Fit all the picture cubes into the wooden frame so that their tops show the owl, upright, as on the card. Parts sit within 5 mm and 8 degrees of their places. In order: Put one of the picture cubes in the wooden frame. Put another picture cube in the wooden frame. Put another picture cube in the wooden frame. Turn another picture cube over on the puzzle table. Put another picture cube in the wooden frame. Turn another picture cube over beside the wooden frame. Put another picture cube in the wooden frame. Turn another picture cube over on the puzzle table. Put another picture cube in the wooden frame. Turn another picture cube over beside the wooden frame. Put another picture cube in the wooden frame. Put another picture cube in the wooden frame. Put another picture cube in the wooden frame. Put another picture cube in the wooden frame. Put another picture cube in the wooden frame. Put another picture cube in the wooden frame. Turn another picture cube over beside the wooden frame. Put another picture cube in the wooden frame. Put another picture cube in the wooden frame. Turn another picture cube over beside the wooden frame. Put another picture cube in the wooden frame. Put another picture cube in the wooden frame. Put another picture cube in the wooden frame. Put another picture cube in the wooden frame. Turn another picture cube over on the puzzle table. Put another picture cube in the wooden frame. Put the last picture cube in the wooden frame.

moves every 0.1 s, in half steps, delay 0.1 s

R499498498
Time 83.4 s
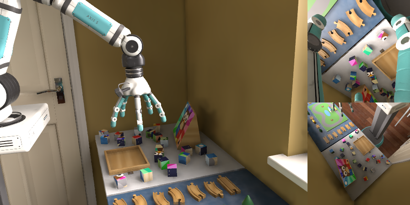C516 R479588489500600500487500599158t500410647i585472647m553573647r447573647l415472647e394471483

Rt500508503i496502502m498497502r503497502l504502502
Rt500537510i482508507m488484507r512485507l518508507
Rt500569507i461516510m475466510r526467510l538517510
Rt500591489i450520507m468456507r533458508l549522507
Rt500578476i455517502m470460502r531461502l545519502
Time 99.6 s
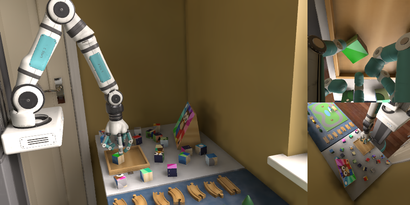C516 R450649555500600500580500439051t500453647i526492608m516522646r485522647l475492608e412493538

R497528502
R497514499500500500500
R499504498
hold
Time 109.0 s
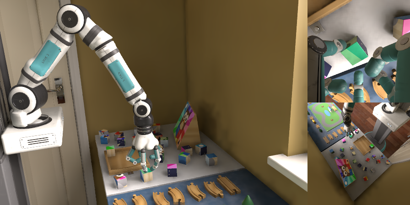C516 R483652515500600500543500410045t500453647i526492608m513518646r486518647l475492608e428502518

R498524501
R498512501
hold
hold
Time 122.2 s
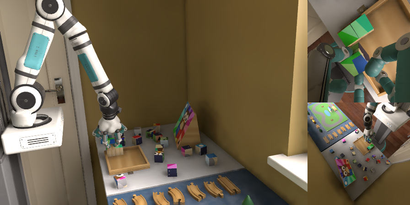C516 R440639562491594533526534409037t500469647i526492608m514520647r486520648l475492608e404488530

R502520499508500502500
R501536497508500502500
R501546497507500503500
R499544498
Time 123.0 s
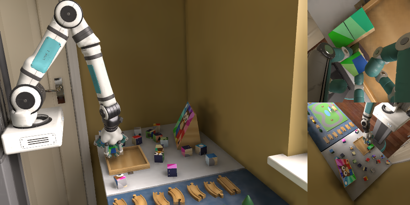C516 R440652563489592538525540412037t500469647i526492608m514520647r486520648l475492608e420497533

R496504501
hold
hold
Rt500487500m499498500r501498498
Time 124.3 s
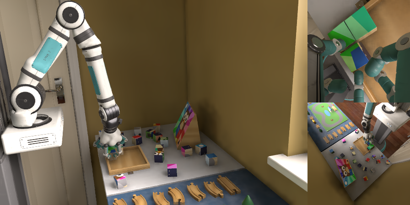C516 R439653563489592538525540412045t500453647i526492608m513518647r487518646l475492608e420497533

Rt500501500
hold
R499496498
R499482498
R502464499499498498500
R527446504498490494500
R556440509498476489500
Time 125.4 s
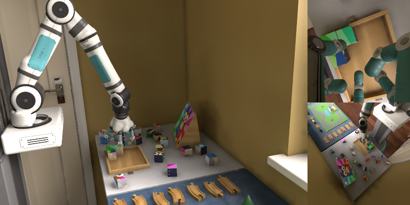C516 R459640568493595530562528427045t500453647i526492608m513518647r487518646l475492608e415494534

R621502524487424470500
R618506523487424473500
R614510521487432477500
R604514520489446483500
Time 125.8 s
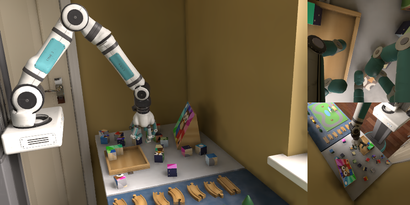C516 R485641573498598519595507471045t500453647i526492608m513518647r487518646l475492608e426503540

R576516514493468490500
R545516506497486495500
R517510501
R504502499
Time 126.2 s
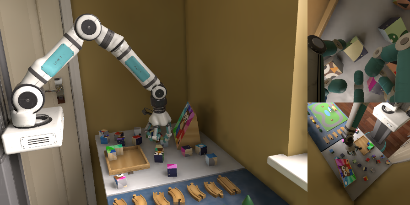C516 R500645576501599514600500492045t500453647i526492608m513518647r487518646l475492608e433510543

hold
hold
R497508499
R497518499500502500500
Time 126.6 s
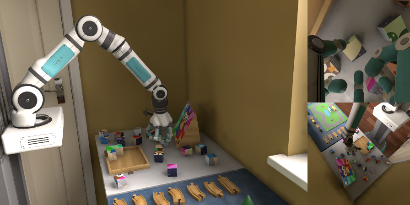C516 R500646576501599514600500491045t500453647i526492608m513518647r487518646l475492608e433510543

R497532502500504500500
R498538504502506499500
R495534503
R497522502
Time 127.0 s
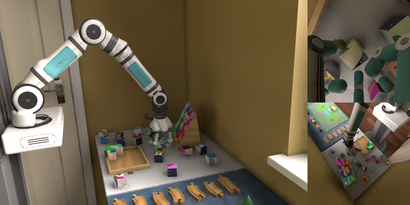C516 R500653577502599514599500488045t500453647i526492608m513518647r487518646l475492608e436514545

R497512499500500500500
hold
hold
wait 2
Rt500511500
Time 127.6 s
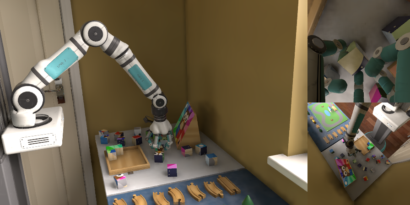C516 R499655577502599514599500488045t500453647i526492608m513518647r487518646l475492608e437515545

Rt500513501
Rt500513500
Rt500508500
Rt500510499r499500501
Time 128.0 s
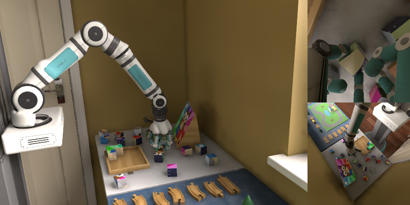C516 R499655577502599514599500488037t500465647i526492608m513519647r487518646l475492608e437515545

Rt500513497m501499500
Rt500515496m501498499r499498500
Rt500515494m501495498r499495499
Rt500513494m501492497r500492498
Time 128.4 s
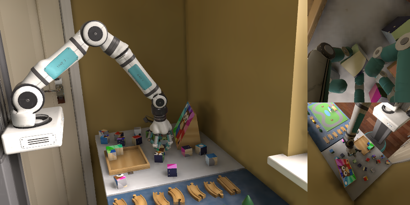C516 R499655577502599514599500488038t500470648i526492608m513522648r487522648l475492608e437515545

Rt500511493m500488496r500488496
hold
hold
R497488499494498499500
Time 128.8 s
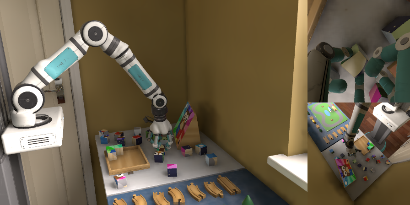C516 R499655577502599514599500488037t500469646i526492608m514520647r487520647l475492608e437515545

R498480501487496499500
R497478502473492496500
R497484502457488492500
R494488502442484492500
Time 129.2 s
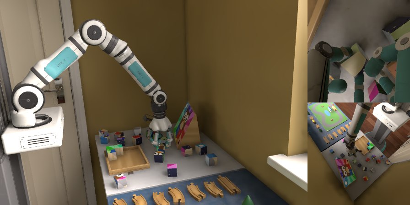C516 R499652577503600500600497493037t500469646i526492608m513520647r487520647l475492608e434514550

R492490498433482493500
R490494495426480496500
R485502491415478498500
R482512490422482498500
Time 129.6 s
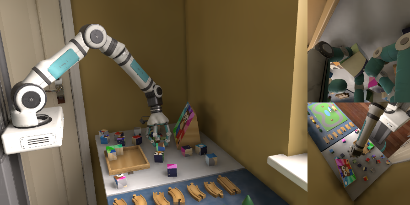C516 R498650576511588454599493510036t500469646i526492608m513520647r487520647l475492608e433524566

R482524490447488499500
R485524488471494500500
R492516491
R496508498
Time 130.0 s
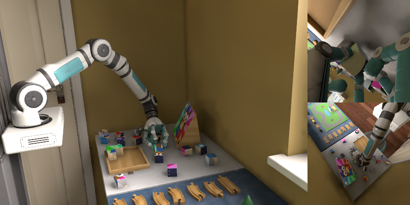C516 R495654573516568428598497519036t500469646i526492608m513519647r487520647l475492608e434535574

hold
hold
hold
Rt500489500m502502500r498502500
Rt500487500m503504500r497504500
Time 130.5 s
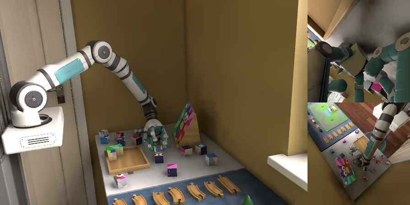C516 R495655573516568428598497519037t500468646i526492608m513519647r487520647l475492608e434536574

Rt500487499m504506500r496506500
Rt500488500m502503500r498503500
Rt500495500m500499500r500499500
Rt500499501m499498500
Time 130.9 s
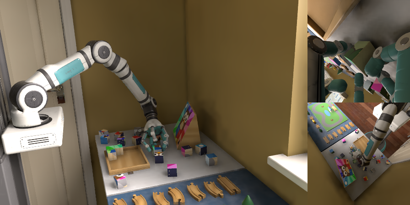C516 R495655573516568428598497519054t500452646i526492608m517524647r483524647l475492608e434536574

hold
hold
hold
R498484508
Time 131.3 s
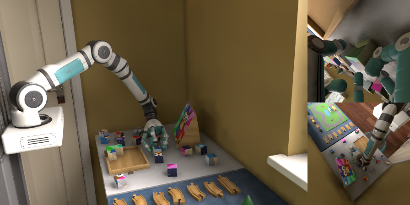C516 R495655573516568428598497519051t500453647i526492608m516522647r484522647l475492608e434536574

R498472518504500499500
R499464513528500506500
R503464498554500513500
R507466486572502515500
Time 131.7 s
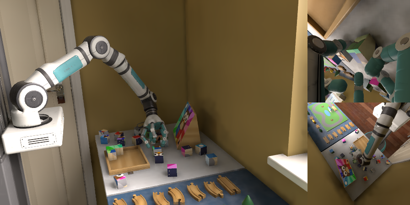C516 R495649576513581442598498519051t500453647i526492608m516522647r484522647l475492608e432525568

R508474483578502516500
R508480483572500515500
R509484485561500513500
R506488487543500508500
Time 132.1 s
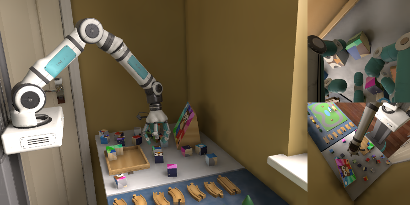C516 R496646575502599489598500518051t500453647i526492608m516522647r484522647l475492608e431511550

R505490490527500504500
hold
hold
hold
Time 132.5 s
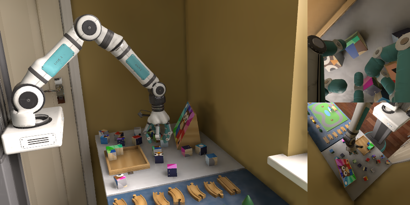C516 R497645574500600500598500518051t500453647i526492608m516522647r484522647l475492608e431509546

R497508499
R496518501
R492532503
R492538503
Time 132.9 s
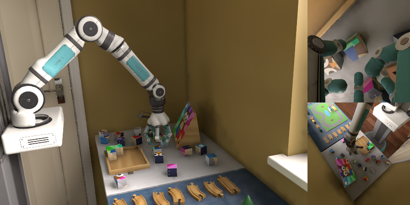C516 R496649574500600500598500518051t500453647i526492608m516522647r484522647l475492608e432511547

R493536500
R496526498
hold
R499502498
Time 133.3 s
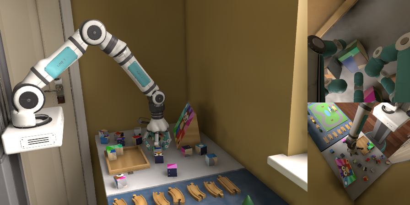C516 R496655575500600500598500518051t500453647i526492608m516522647r484522647l475492608e435514548

hold
hold
Rt500511500m497496500r503496499
Rt500514500
Rt500514500m498497500
